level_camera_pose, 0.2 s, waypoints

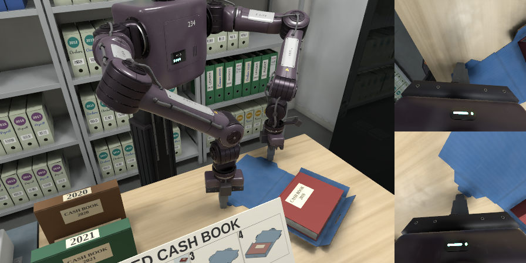R 59 681 635, 0 100 0, 100 1 6, 0. L 254 679 863, 0 100 0, 7 0 -100, 0. Base. Camera 693, -2 54 84, 100 3 0
R515670409500600500600501506000 L563670466500600500507500400000 B500500500

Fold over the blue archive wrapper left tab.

R515670409500600500600500506000 L563671466500600500507500400000
